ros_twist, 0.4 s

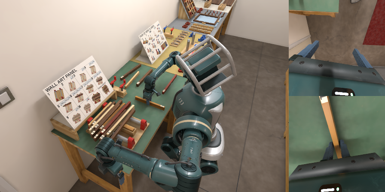R 350 -233 22, 0 0 -100, 25 97 0, 22. L 370 448 230, 0 -1 -100, -90 43 0, 110. Base. Camera 143 794 1059, 17 -71 -68, -97 -24 1

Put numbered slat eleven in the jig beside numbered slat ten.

right_twist: {linear: {x: 0.000, y: 0.000, z: 0.006}, angular: {x: 0.00, y: 0.00, z: 0.00}}
right_gripper: {position: 0.000}
left_twist: {linear: {x: 0.000, y: 0.000, z: 0.000}, angular: {x: 0.00, y: 0.00, z: 0.00}}
left_gripper: {position: 0.110}
cmd_vel: {linear: {x: 0.000, y: 0.000}, angular: {z: 0.000}}
